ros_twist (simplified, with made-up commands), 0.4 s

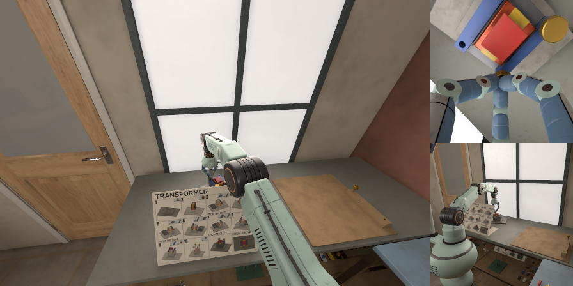R 673 144 116, 0 -1 -100, -55 84 -1, 0, tips 0 -11 144, 6 2 142, -6 3 142. Base. Camera 55 198 734, 84 -11 -53, -13 -99 0

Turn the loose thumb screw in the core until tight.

twist: {linear: {x: 0.001, y: -0.001, z: 0.001}, angular: {x: -0.01, y: -0.02, z: -2.06}}
gripper: {position: 0.008}
thumb: {thumb_x: 0.000, thumb_y: -0.011, thumb_z: 0.004}
index: {index_x: 0.015, index_y: 0.006, index_z: 0.006}
middle: {middle_x: -0.015, middle_y: 0.007, middle_z: 0.006}
cmd_vel: {linear: {x: 0.000, y: 0.000}, angular: {z: 0.000}}
